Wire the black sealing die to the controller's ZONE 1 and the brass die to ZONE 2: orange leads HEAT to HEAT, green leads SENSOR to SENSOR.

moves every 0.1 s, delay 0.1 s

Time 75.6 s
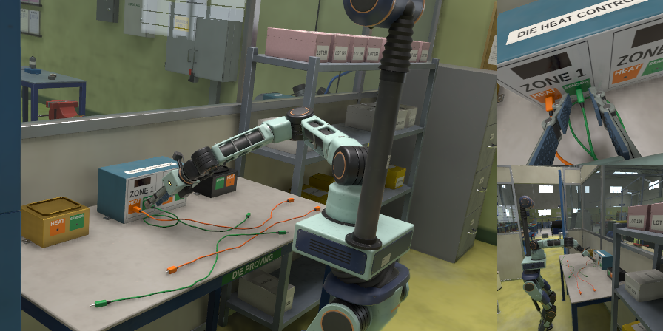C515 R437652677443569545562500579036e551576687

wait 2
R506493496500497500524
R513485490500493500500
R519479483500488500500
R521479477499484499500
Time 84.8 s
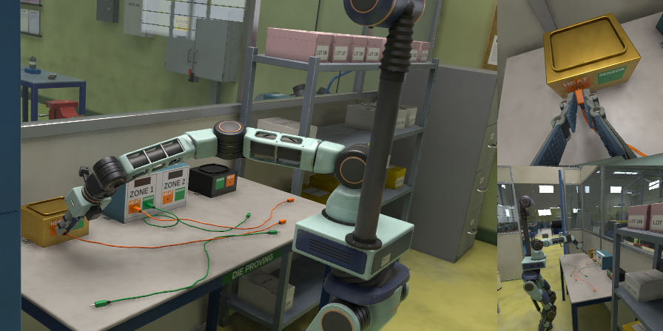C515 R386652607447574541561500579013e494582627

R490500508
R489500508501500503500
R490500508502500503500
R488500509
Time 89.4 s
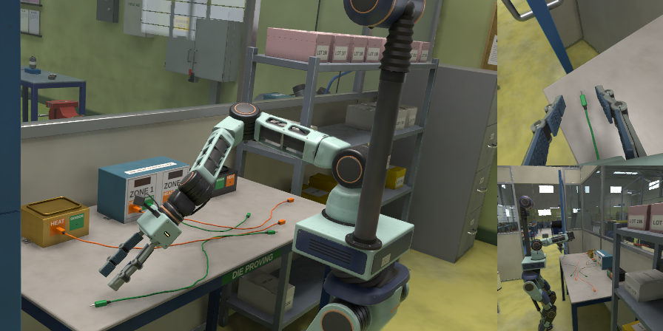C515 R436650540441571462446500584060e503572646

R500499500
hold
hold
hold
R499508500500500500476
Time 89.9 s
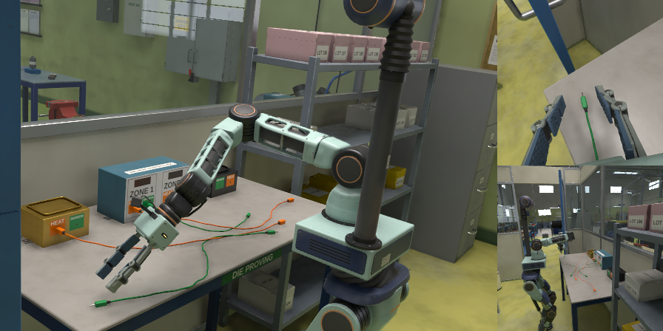C515 R435651539441571461445501584060e503572646

R498516499
R498522498501500500500
R498523498
R498520499
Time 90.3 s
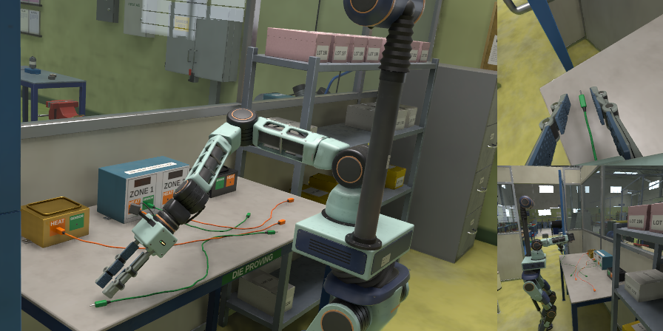C515 R435657539441571461445500584035e502576645

R498514500
R499507499
hold
hold
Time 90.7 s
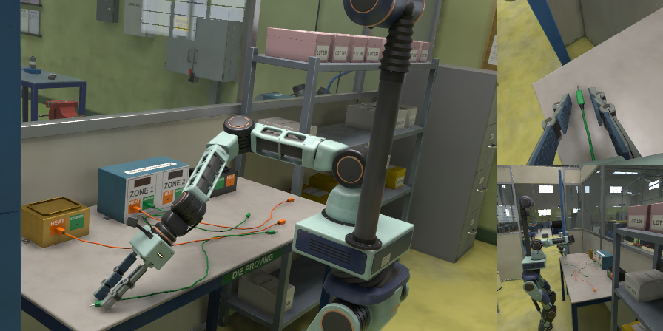C515 R434663538441571461445500584036e501581644

R500500500500499500464
hold
hold
hold
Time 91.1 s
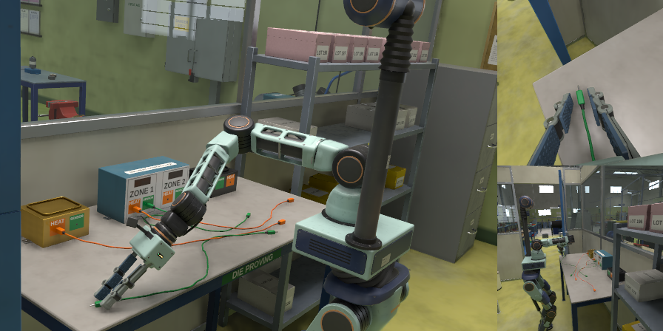C515 R434663538441571461444500583025e501581644

hold
hold
hold
hold
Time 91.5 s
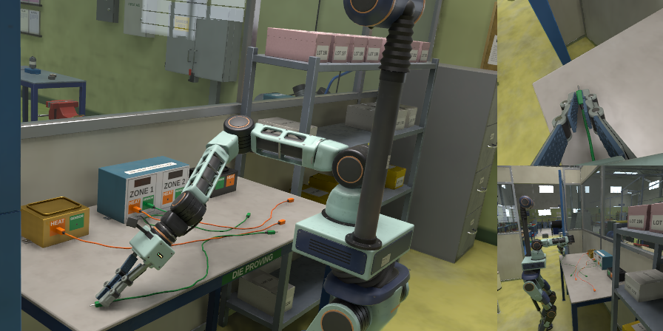C515 R434663538441571461444500583011e501581644

hold
hold
R499489502500504500500e501498502
R497478506500509500500
R495471513500513500500
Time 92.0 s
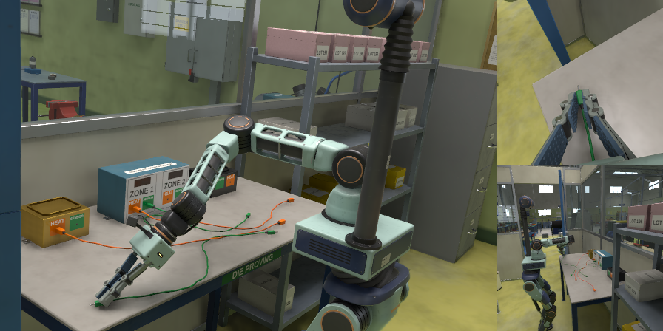C515 R434661539440571462446500584011e502581644

R491469521500516500500
R488479532500518500500
R485490539500519500500
R483497543500519500500
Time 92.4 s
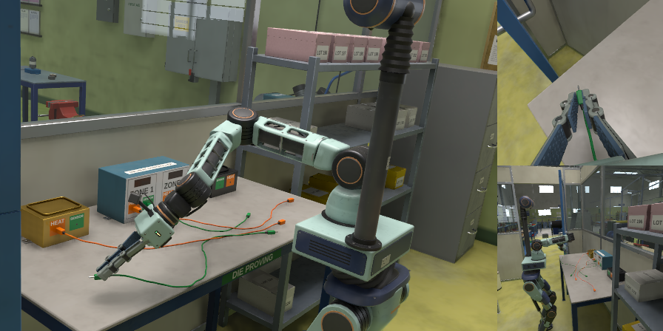C515 R431650548433571477467500594011e503574645

R482499546501518500500e505502511
R482500547501518500500
R483500546500518500500
R483501546500518500500
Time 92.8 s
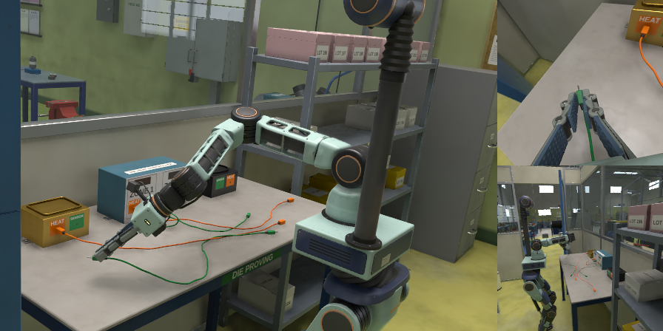C515 R423648569429571496495500600011e505574650

R482500547500519500500
R483500546501519500500
R483500545501518500500e500504501
R483500545500518500500e500505501
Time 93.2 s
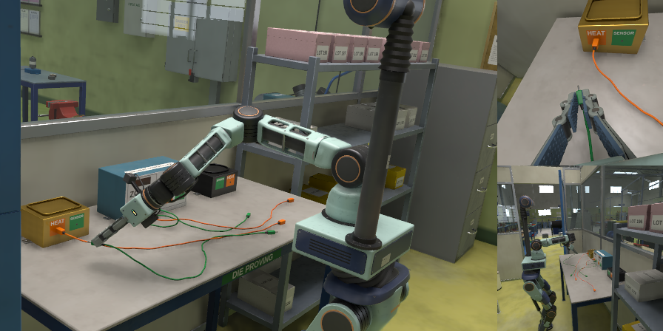C515 R416648589431571516523500597011e507574652

R482501544500518500500e499504499
R479504539501517500500e495508493
R477508532501515500500
R479509524500513500500
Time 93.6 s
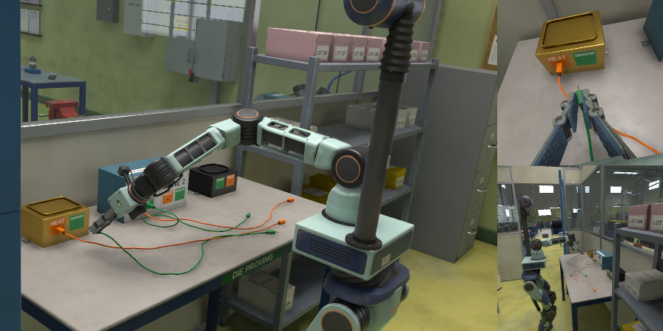C515 R409649608438571533548500588011e506577651

R482507515500509501500
R487504509500504501500
R492502506
R496500502500500500500
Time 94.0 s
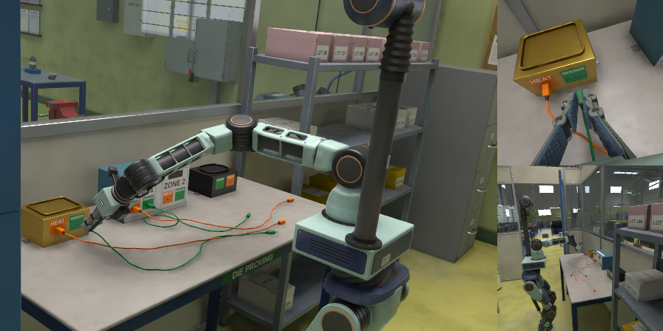C515 R401652617444571542560500580011e503580646

hold
R500500499
hold
hold
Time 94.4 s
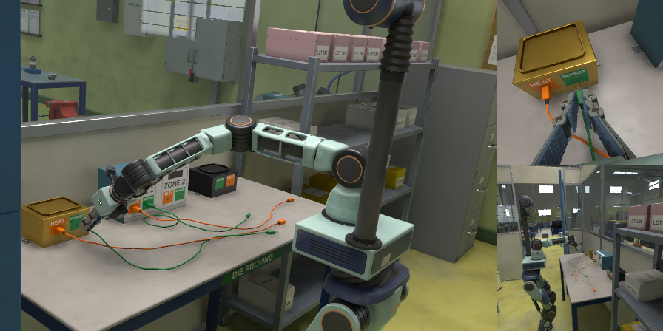C515 R400652617444571542560500580011e502581646

R497500502
R493500503
R493501504
R494501504
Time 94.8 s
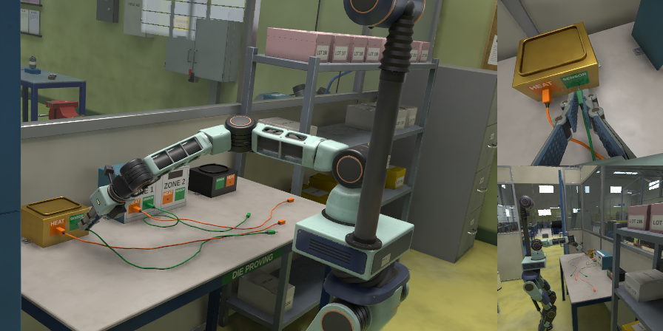C515 R398652618444571542560500580011e502581645

R493500505
R492499506
R490500508501500501500
R488500510502500502500
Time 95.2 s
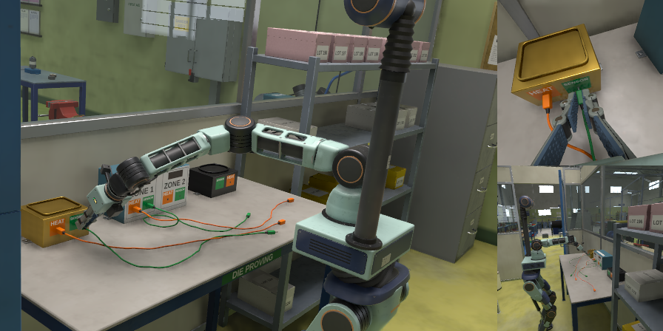C515 R395652620444571542560500580011e502581645

R488500509
R487500510502500503500
R488500509
R487499510
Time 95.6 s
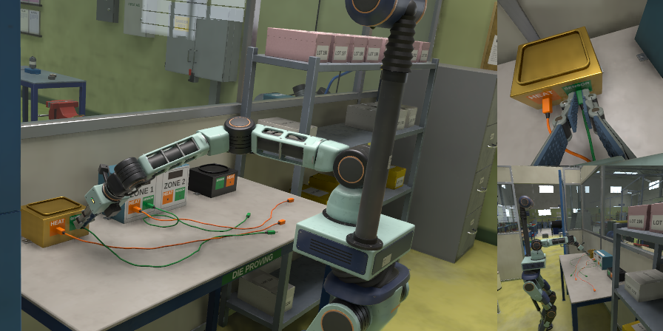C515 R394652621444571543560499580011e501582643

R486499511502500504500
R485499512
hold
R486499511
R490499508501500503500
R494499505500500502500
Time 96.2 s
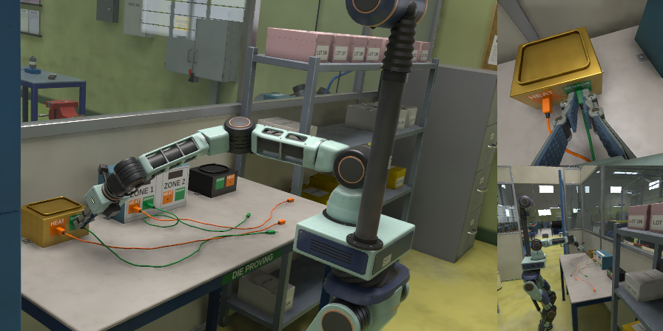C515 R394652621444571543560499580011e501582643

R499499502
R502500500500500501500
R503499500
hold
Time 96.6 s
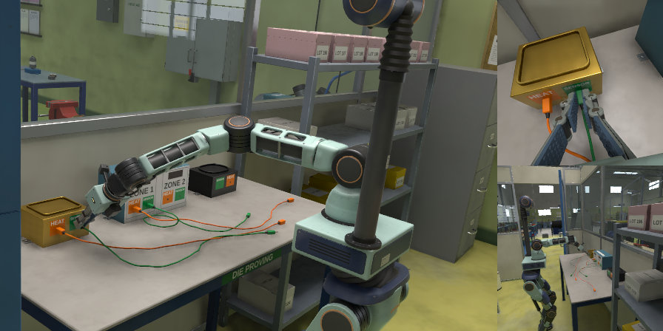C515 R394652621443571542560500580011e501581644

hold
R502499499500501500525
hold
R502499499
hold
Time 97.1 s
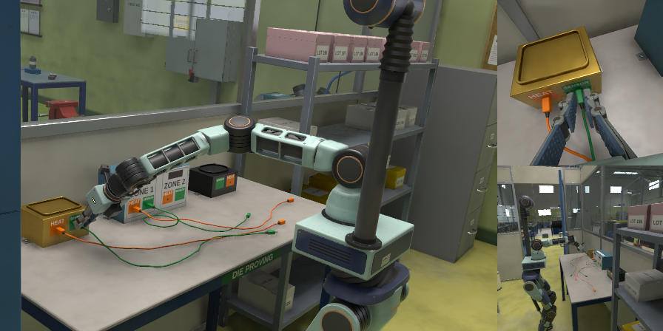C515 R395652621443571543560500580021e501581644

hold
hold
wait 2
R506493496500502499524
R514485492500504499500e500493499
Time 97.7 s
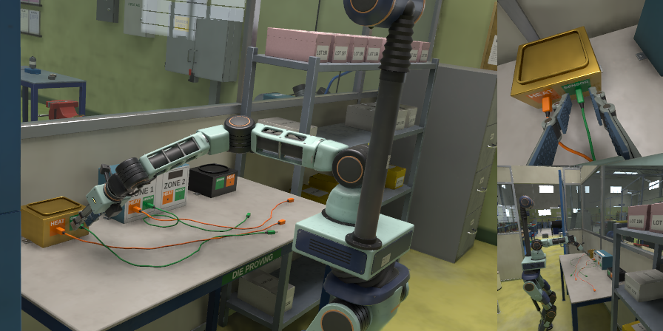C515 R395652621443571543560500580036e501581644

R526479493500507500500e502489503
R536479501500511500500e506485509
R540485514499512499500e510488517
R541495526499511499500
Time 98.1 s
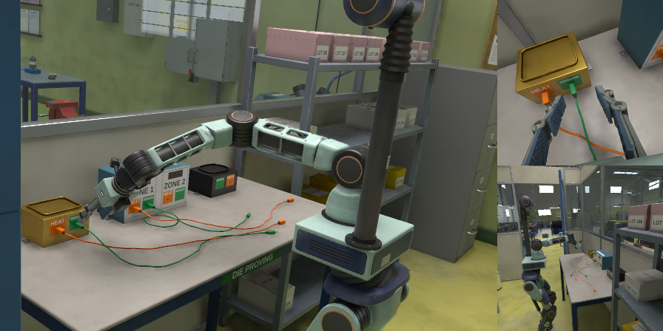C515 R405644618448571548568500573060e503576646

R541500532500511499500
R541502533500511499500
R541502533500511499500
R541501533500511499500e519498524
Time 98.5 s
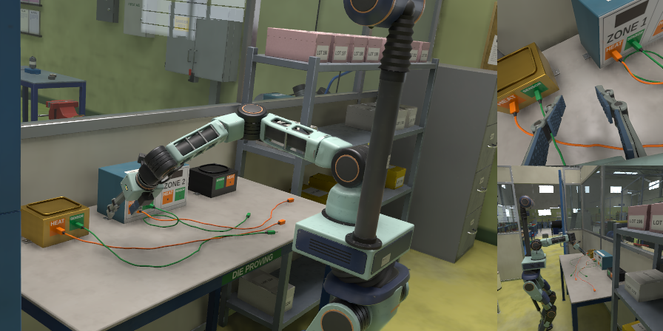C515 R424643630457571555579501561060e510573657

R541501533500511499500e520501524
R540502532500511498500
R541502533499512498500
R541502533499511499500
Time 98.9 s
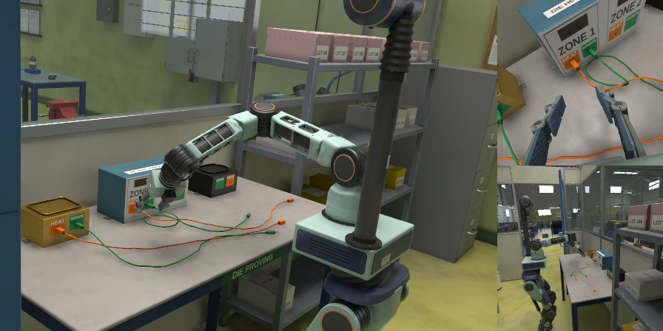C515 R442643643466572561587500548060e520571667

R541502532500511499500e524483517
R541501532500511499500e525481515
R540501532500511499500
R540502532500511499500
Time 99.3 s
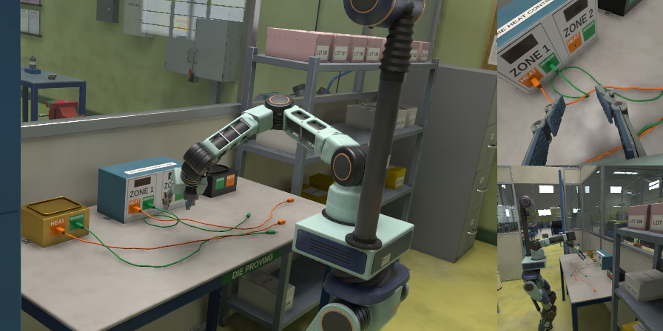C515 R461644657477573565594500534060e532566676

R540501532500511499500
R540501531499510499500e530482511
R540501532499510499500e533479510
R540500532500511500500e534488511
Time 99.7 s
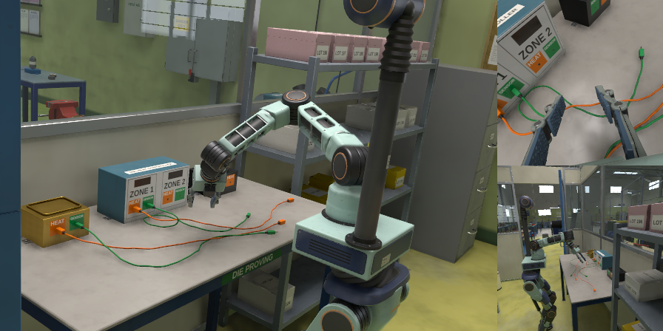C515 R479645670487573567598500519060e546561682

R540502531500511500500e535495512
R540501531500511499500e536495511
R541501532500511499500e538494509
R540502532500510500500e539496507
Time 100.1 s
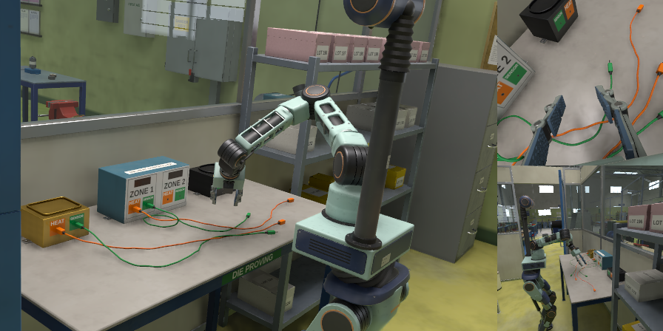C515 R498645684498574568600500503060e562557686

R534505533500510500500e533499505
R528510533499510499500e528503505
R517512528499508499500
R508511520500506500500
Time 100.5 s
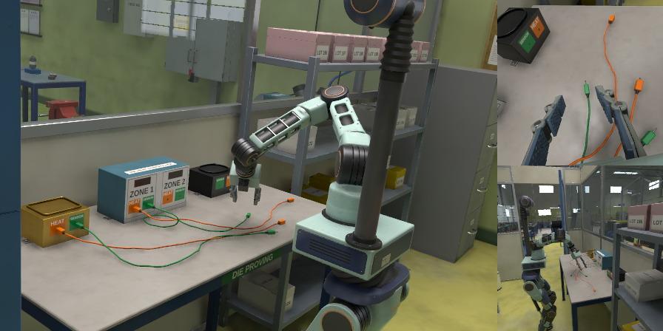C515 R514648698509574566599500487060e578556688

R502506510
hold
hold
hold
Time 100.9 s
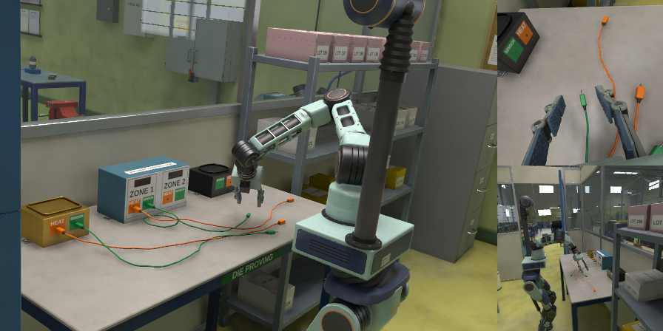C515 R516651703512574566598500482060e579558688

hold
R500500500
R500504501500500500476
R500511502500501500500
R501517503
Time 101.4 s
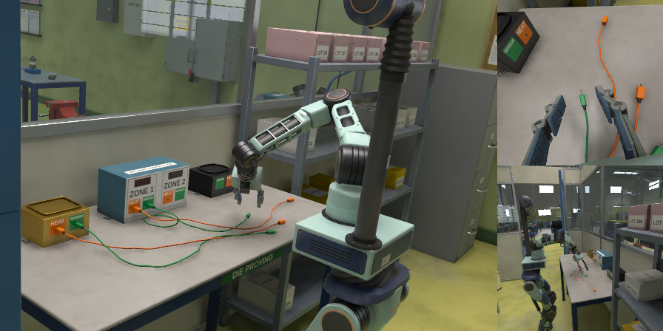C515 R516652703512574566598500482055e579558689

R501522504500501500500
R501521504
R500516503
R500510502e499510502
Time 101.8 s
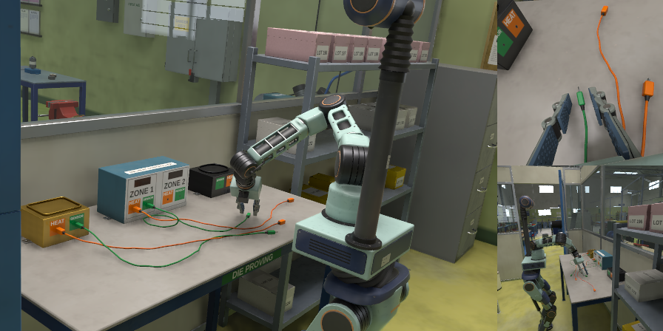C515 R516661705513574565598499481036e577564690

hold
hold
hold
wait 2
R500500500500500500464
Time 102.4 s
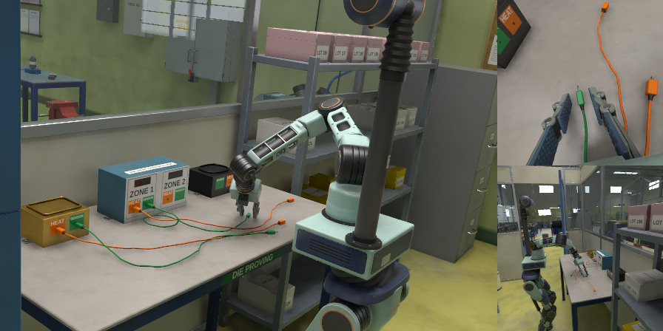C515 R516662706513574566598500481036e577566691

hold
hold
hold
hold
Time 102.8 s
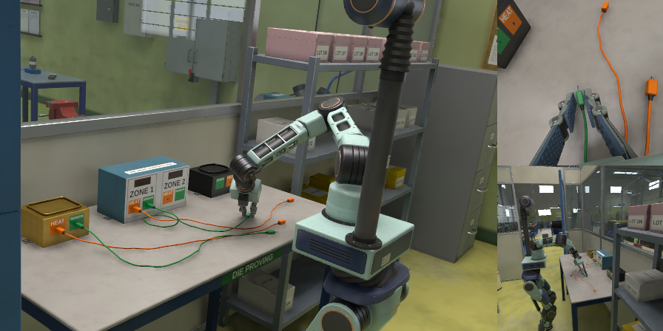C515 R516662706513574566598500481012e577566691

hold
hold
hold
hold
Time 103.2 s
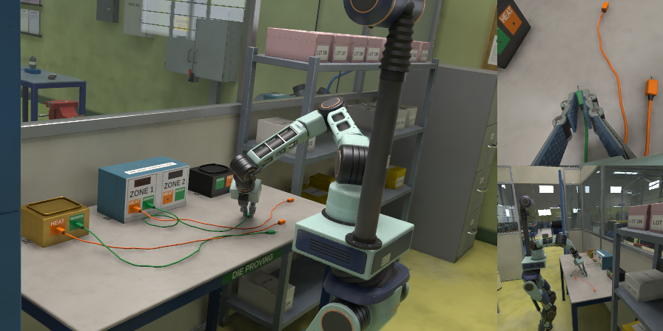C515 R516662706513574566598500481011e577566691

hold
R500489502500497500500
R499477506500492500500
R497470511500487500500
R495470516500483501500
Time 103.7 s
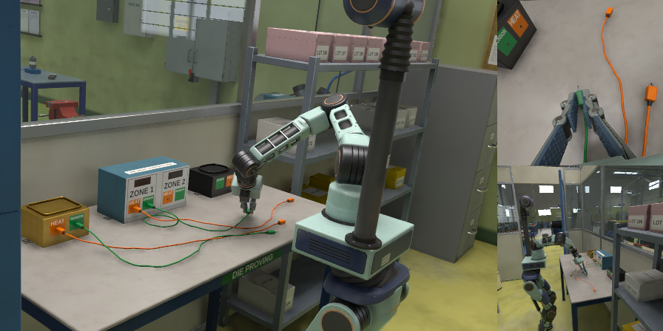C515 R516658707510574566599500486011e580561690

R494479521501481501500e536480492
R494490523501481500500e534490494
R493496525500482500500
R494498527500481501500
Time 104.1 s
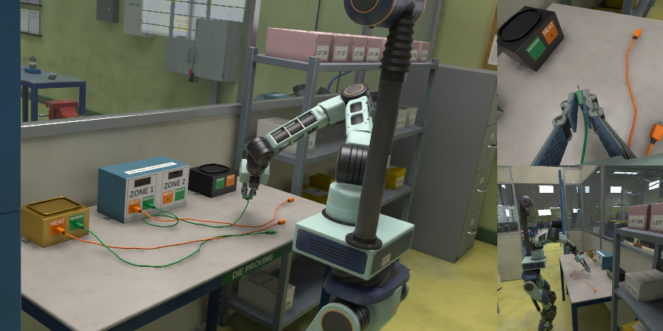C515 R514649715492574567599499513011e594552686

R494499527500481501500
R494500527501481501500
R493500526501481500500
R494500526500482500500
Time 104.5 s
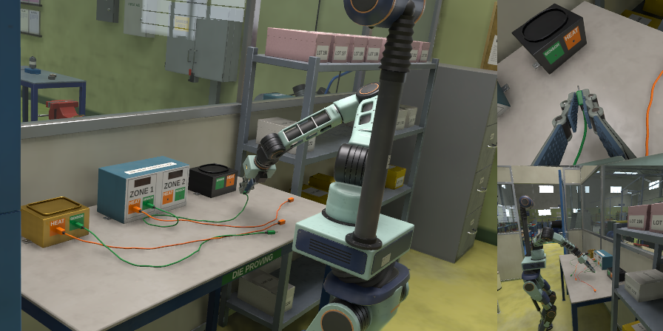C515 R511648727473574561591500541011e606550682

R494500525500482500500
R492501525500482500500e502496497
R486504525500482500500
R481507522500484501500
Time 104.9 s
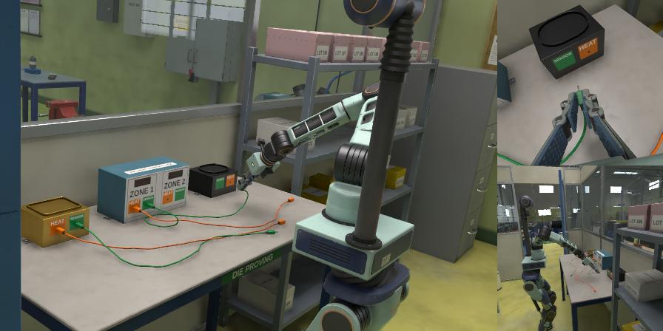C515 R509649738457575551576499565011e609548680

R479508518500487500500
R481508513500491500500
R485504510
R491501506501499500500
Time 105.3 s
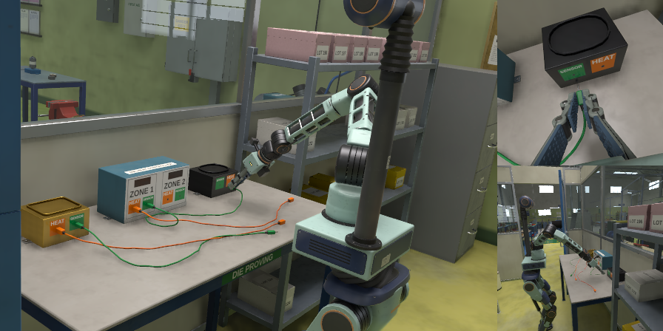C515 R500652747447574541562500579011e595545682

R497499503
R499500501500500500500
R500500500
hold
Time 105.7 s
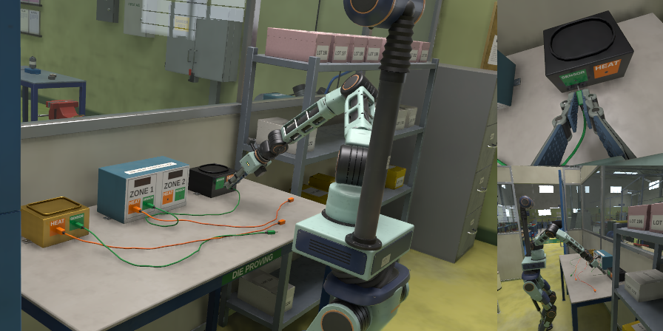C515 R498652749447574541561500579011e592544682

R500501500
R496502501499499499500
R493502502
R491500503
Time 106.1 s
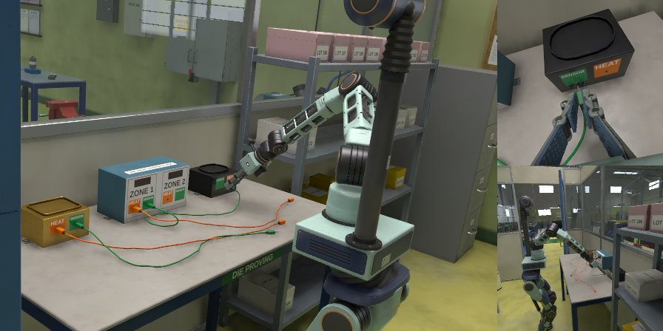C515 R498653749447575540560500580011e588543682

R494501504
R494501505
R492500506
R489499507501500501500
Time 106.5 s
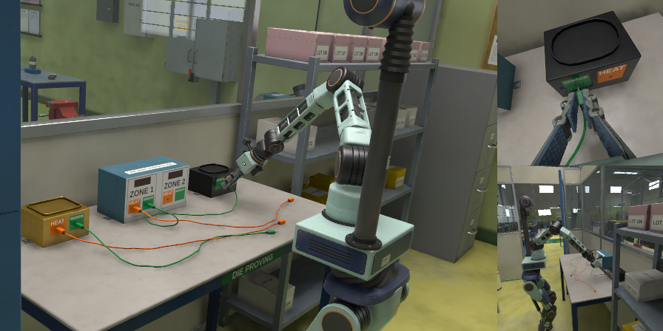C515 R495653751447575540560500580011e579540680

R487500509
R489500507501500501500e496507504
R489500507502500501500
R488500508
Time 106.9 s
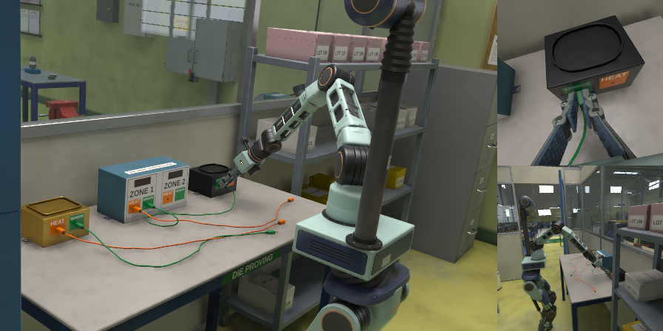C515 R492652753447574541561500579011e573539680

R487500509501499503500
R486500510
R485500511
R485500510
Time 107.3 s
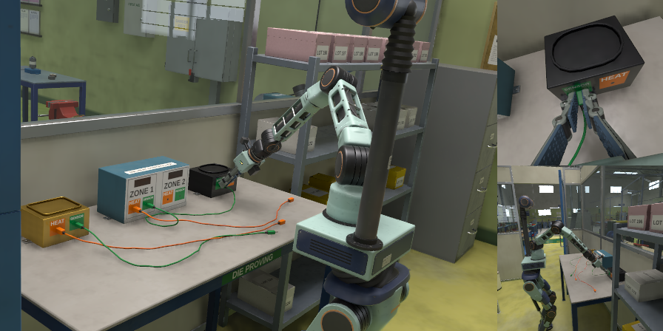C515 R492652753447574541561500579011e573540680

R486500509
R490500507501499502500
R494500504500499501500
R498500501
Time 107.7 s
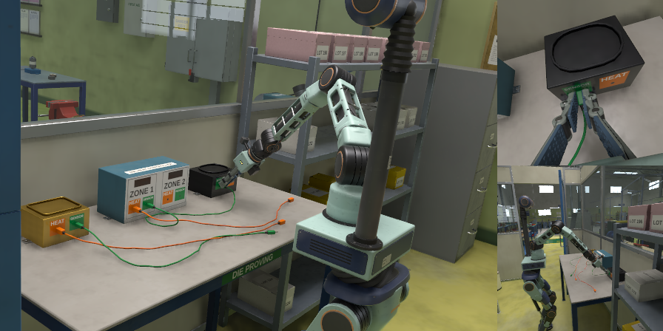C515 R492652753447574541561500580011e572539680

R502500498500500500500
R502500497
R502500497
hold
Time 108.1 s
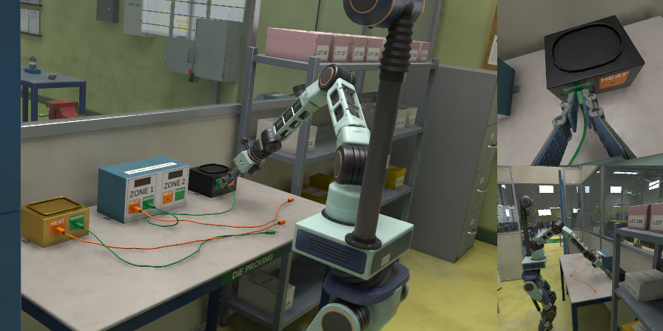C515 R492652753447574541561500580011e574539680

hold
R503500497500500500525
hold
hold
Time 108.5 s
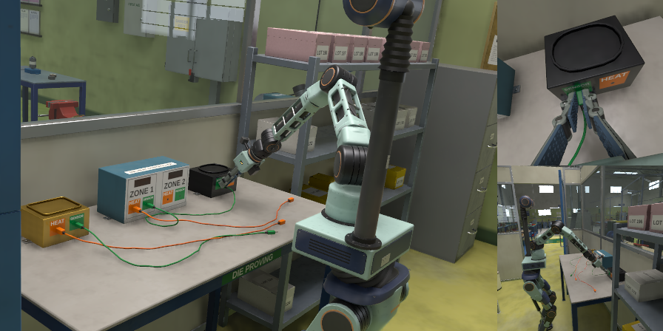C515 R492652753447574541561500579011e576540680

hold
hold
R500501500
hold
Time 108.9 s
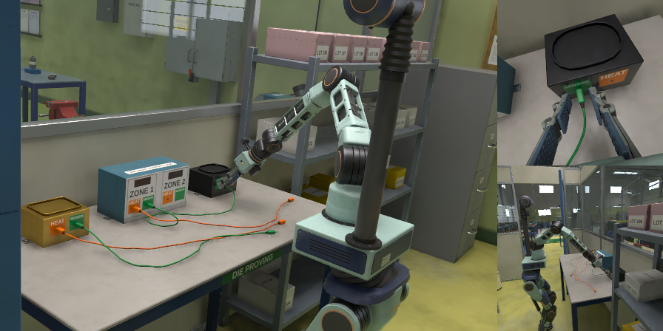C515 R493652752447574541561500580036e576540680

hold
hold
R506494495499503500524
R513486491499507500500
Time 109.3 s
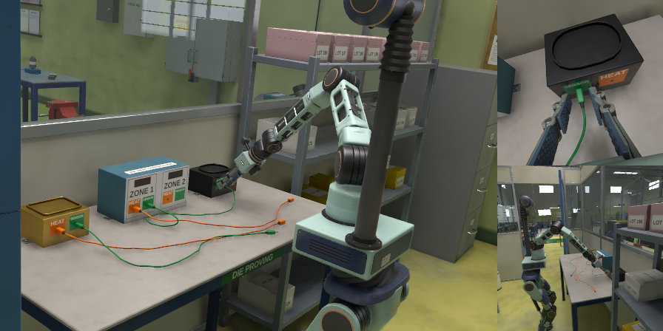C515 R493652752447575541561500579036e577540680

R522479490500512500500
R527477491501516501500
R526485495501518501500
R525495500501518501500
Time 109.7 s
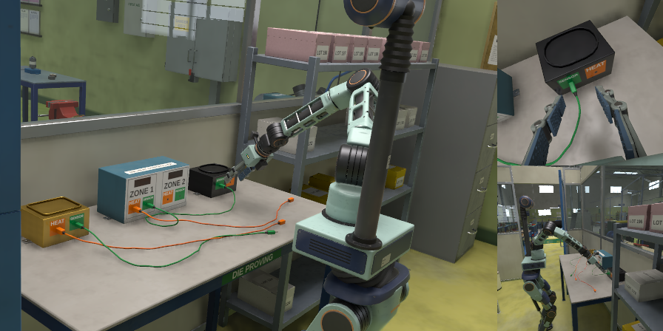C515 R503644747456574551576500565060e596540679

R524501503500518500500
R525502504500518500500
R525502504500518500500
R525502505500518500500
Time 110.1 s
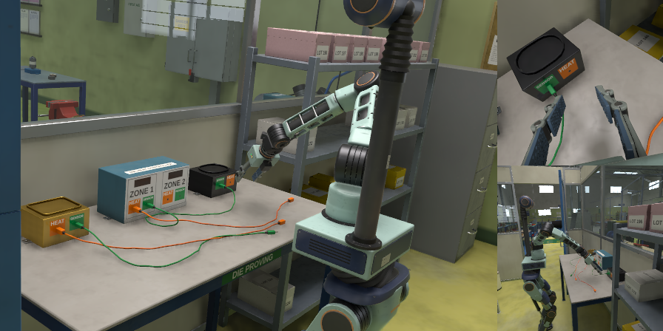C515 R514644748472573562591500542060e601541679

R524502504501518500500e500504502
R525502504501518500500e499505503
R525502504500518500500
R525502504500519499500
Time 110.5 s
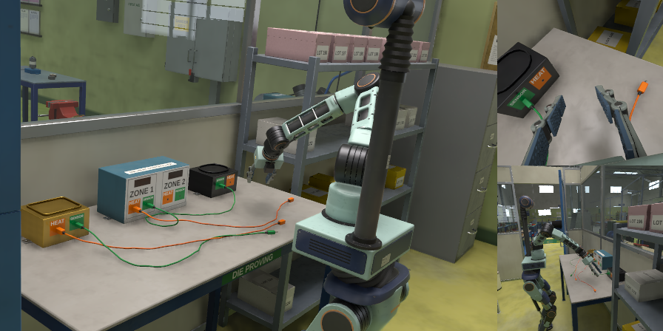C515 R526644750489573568599500516060e602543679

R525502504501519499500
R525502504501518499500
R526502504500518500500
R526502504500518500500
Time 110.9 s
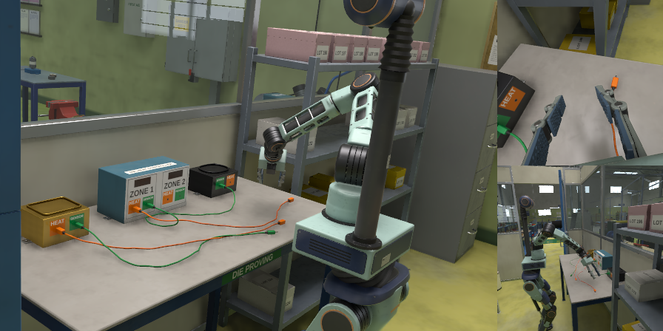C515 R537645751509572569599500487060e599543680

R526502504501518499500e495507504
R525502504501519499500
R524506508500518499500
R523509513500517499500
